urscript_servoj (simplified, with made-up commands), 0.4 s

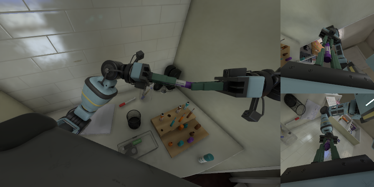R joints 133 54 -108 113 -2 41 -52, 434 -64 375, -15 97 -21, -81 0 58, 20. L joints 61 22 -24 120 -80 59 -160, 433 5 373, 0 -100 1, -61 1 79, 19. Torso joints 417. Base. Head 19 48. Camera 183 26 573, 63 22 -74, 32 -95 0
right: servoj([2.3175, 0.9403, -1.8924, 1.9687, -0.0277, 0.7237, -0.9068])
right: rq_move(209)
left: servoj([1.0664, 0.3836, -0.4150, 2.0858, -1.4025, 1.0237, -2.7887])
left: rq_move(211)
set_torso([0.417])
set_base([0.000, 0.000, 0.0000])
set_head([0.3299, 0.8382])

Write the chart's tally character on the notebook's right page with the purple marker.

right: rq_move(174)
left: servoj([1.0665, 0.3834, -0.4148, 2.0861, -1.4016, 1.0239, -2.7932])
left: rq_move(255)
set_head([0.3273, 0.8367])
